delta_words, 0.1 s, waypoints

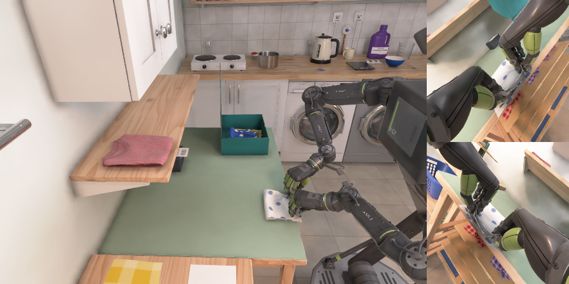R 300 783 889, -35 92 -17, -82 -39 -41, 0, tips 15 41 124, 21 51 126, 4 48 126, -12 47 122, -27 49 109. L 291 783 799, -31 93 20, 78 37 -50, 0, tips 16 -36 125, 22 -49 125, 5 -45 124, -13 -47 122, -28 -49 109. Base. Camera 1625, -1 51 86, 100 3 0

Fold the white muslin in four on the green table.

R right 3 down 1 tipaway 0t505538478i497475488m501487493r500501500l500500500 L right 3 down 1 near 1 tipaway 0t504459477i496523488m500510494r500500500l500499500 B499500500
